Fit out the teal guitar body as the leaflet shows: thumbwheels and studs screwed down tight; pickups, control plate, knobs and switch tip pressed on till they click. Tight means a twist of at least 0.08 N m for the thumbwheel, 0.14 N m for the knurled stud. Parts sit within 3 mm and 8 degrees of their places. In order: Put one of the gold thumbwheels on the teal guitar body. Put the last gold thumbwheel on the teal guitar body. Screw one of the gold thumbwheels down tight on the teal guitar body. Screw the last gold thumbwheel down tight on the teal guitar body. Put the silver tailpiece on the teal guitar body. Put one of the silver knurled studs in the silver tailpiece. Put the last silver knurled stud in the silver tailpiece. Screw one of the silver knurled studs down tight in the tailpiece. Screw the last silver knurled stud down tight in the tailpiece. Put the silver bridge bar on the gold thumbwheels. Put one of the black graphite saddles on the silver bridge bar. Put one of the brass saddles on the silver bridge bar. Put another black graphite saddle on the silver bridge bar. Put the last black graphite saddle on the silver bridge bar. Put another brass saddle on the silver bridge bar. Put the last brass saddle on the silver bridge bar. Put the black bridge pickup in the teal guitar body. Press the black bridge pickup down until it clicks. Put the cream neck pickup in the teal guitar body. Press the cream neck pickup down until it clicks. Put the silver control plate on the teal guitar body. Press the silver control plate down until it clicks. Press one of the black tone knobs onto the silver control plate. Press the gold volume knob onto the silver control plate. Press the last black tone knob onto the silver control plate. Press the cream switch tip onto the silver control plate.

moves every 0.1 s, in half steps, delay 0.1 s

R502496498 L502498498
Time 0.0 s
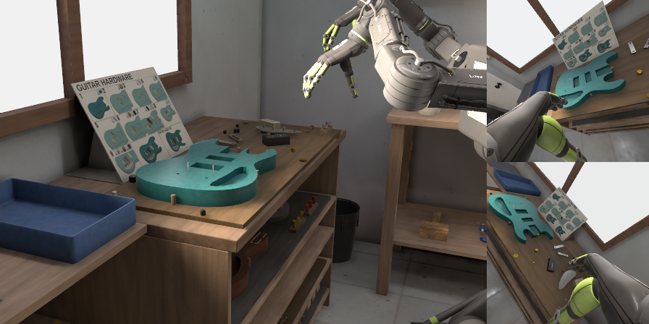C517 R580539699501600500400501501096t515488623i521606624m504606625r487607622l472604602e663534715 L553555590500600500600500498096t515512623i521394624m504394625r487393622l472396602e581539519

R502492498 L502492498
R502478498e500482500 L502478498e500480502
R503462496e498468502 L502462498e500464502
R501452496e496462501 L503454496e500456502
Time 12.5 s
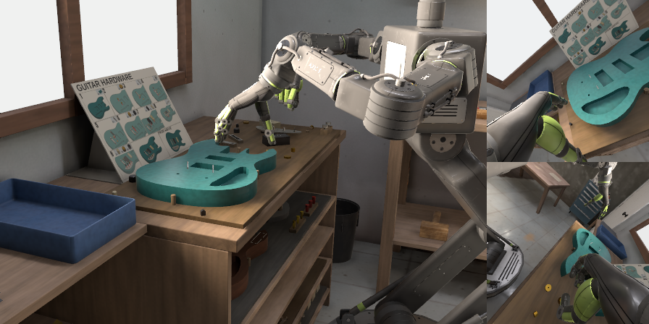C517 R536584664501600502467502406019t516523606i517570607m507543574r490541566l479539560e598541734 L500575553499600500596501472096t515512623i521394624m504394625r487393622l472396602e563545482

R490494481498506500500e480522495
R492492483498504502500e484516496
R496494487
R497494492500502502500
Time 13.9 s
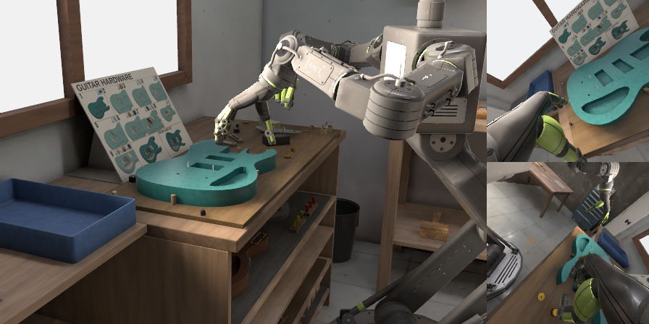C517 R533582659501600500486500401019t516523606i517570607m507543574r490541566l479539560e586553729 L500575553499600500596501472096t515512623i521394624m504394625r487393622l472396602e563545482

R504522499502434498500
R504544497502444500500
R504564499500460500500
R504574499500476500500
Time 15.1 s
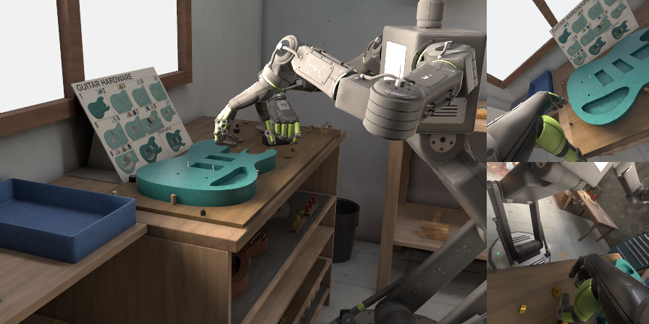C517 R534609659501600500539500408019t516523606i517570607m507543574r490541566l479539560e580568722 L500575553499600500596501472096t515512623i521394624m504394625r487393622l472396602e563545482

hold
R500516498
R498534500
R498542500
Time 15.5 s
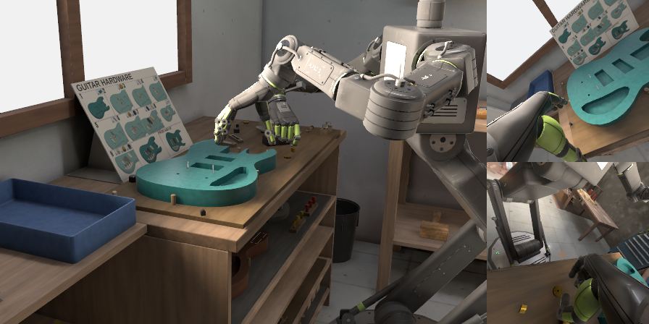C517 R534613658502600500539499408019t516523606i517570607m507543574r490541566l479539560e581570721 L500575553499600500596501472096t515512623i521394624m504394625r487393622l472396602e563545482

R498538500
R500532500
R502524500
R502516498e500498500
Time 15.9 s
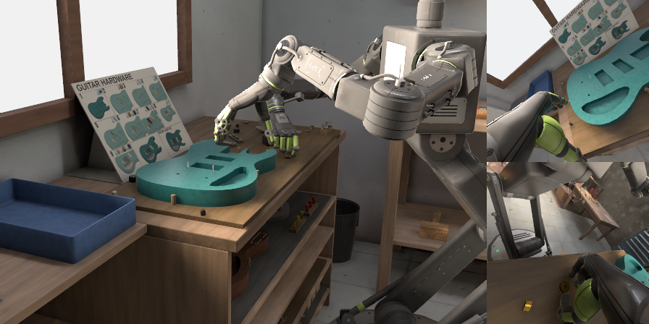C517 R534621659502600500539500408019t516523606i517570607m507543574r490541566l479539560e581572720 L500575553499600500596501472096t515512623i521394624m504394625r487393622l472396602e563545482

R502508498e498496502
hold
hold
hold
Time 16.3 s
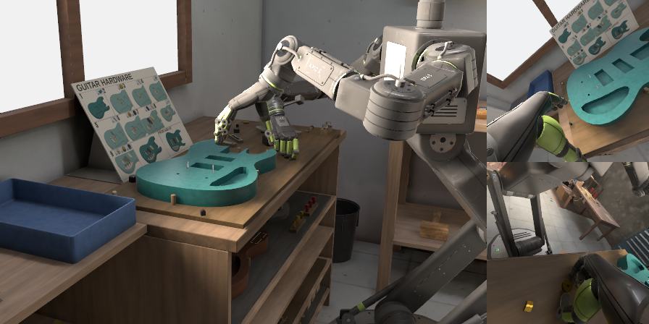C517 R534622658501600500539500408019t516523606i517570607m507543574r490541566l479539560e581572720 L500575553499600500596501472096t515512623i521394624m504394625r487393622l472396602e563545482

hold
Rt501505500i500496501
hold
Ri500496500
Ri501495500
Rt500501500i500495500
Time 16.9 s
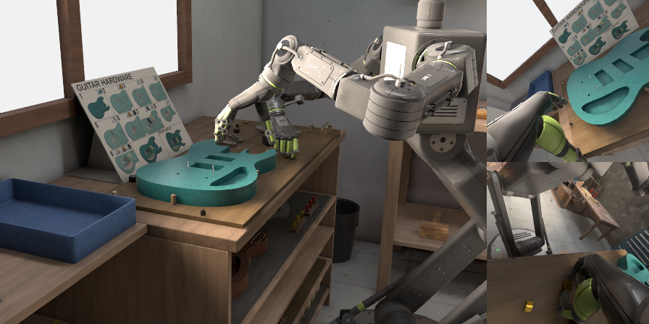C517 R534622658501600500539500408012t517528606i517566607m507543574r490541566l479539560e581572720 L500575553499600500596501472096t515512623i521394624m504394625r487393622l472396602e563545482

Rt500497500i501495500
Ri500498500
Rt500501499r500500499l500500499
Rt500505499i500497499m500500497r500500497l501500497
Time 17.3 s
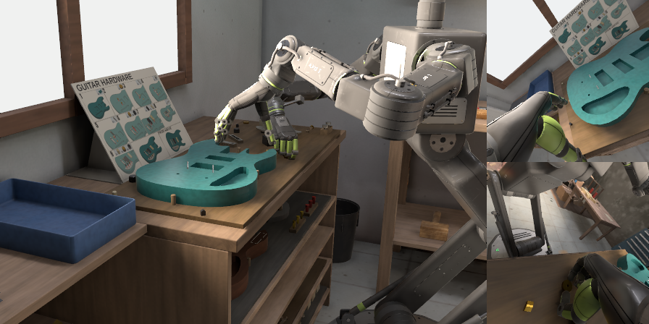C517 R534622658501600500539500408012t517526606i518562607m507543574r490541566l479539560e581572720 L500575553499600500596501472096t515512623i521394624m504394625r487393622l472396602e563545482

hold
Rt501504499m500500497r500500497
Rt501504499i501496499m500500497r500500497l501500497
Rm500500497
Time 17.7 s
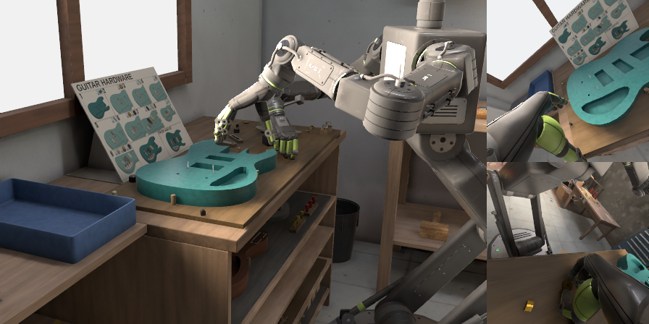C517 R534622658501600500539500408008t517530606i518561607m507543571r490540563l479539557e581572721 L500575553499600500596501472096t515512623i521394624m504394625r487393622l472396602e563545482

R502500500m500500497r500500497
Rm500500497r500500497l500501498
hold
Rt500502499m500500497r499501498
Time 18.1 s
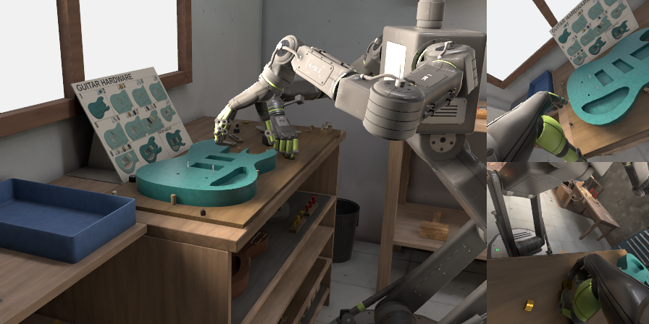C517 R534622659501600500539500408007t518530606i518562608m507544567r491540559l479540554e581572721 L500575553499600500596501472096t515512623i521394624m504394625r487393622l472396602e563545482

hold
Rm500501498l500501499
R502498498 L507498491500498500500
R502496498r500501499l500501499 L515498476500496500500
R502490498 L526498455500492500500
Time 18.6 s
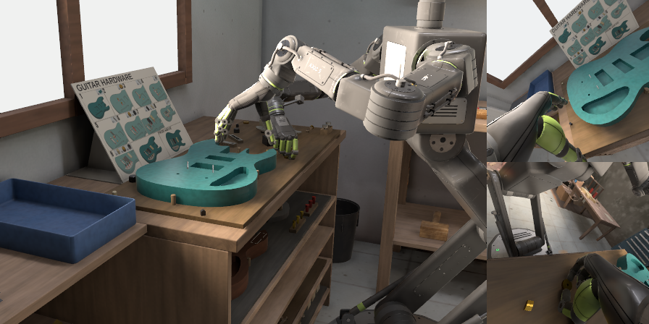C517 R534621659501600500539500408008t518530607i518562608m507544564r490541558l479541552e581572721 L501575552499600500596501473096t515512623i521394624m504394625r487393622l472396602e565545481

R502482500 L535498436500486500500
R502474500 L543498421500484500500
R502468500 L545498415500484500500
R500456498 L543498421500484500500
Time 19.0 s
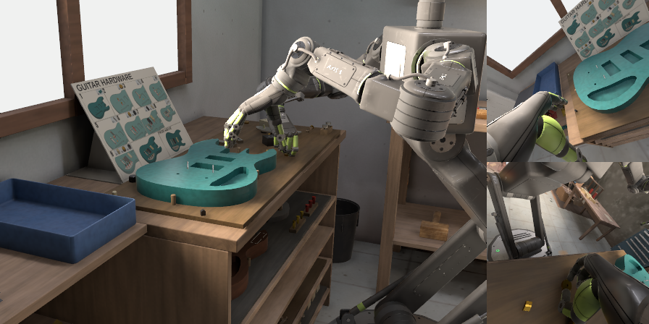C517 R534618659501600500539500408008t518530607i518562608m507544564r490542557l478541552e581570721 L508575538499600500598501483096t515512623i521394624m504394625r487393622l472396602e581542472

R500438500 L537498434500486498500
R498426498500502500500 L527498451500490498500
R493422493500506500500 L518498468500494500500
R475426477500514500500 L510500483
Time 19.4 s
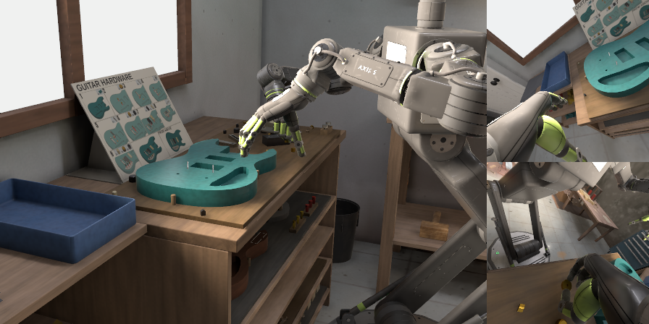C517 R533604658501600500538500407008t518530607i518562608m507545564r490542557l478541552e578566722 L515575525499600501600501492096t515512623i521394624m504394625r487393622l472396602e594539468

R451436455500526500500
R428456436500538500500 L500498498
R413476422500546500500
R409488413500550500500
